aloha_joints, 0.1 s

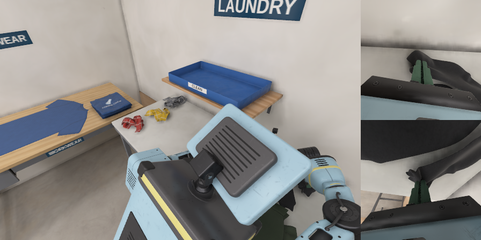R joints 136 15 -114 62 -87 80 -82, 687 -182 54, 20 -24 -95, 80 60 1, 3. L joints 103 2 -52 54 28 -66 33, 789 42 55, 70 -11 -71, -15 -99 1, 3. Torso joints 323. Base. Camera -89 -225 860, 47 66 -59, 79 -61 -6
[1.796, 0.038, -0.913, 0.948, 0.490, -1.158, 0.581, 0.03, 2.378, 0.263, -1.993, 1.077, -1.514, 1.397, -1.427, 0.03, 0.323, 0.000, 0.000, 0.000]

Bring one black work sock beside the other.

[1.744, 0.119, -0.906, 1.131, 0.483, -1.240, 0.617, 0.00, 2.409, 0.297, -1.992, 1.209, -1.520, 1.407, -1.336, 0.00, 0.323, 0.000, 0.000, 0.000]
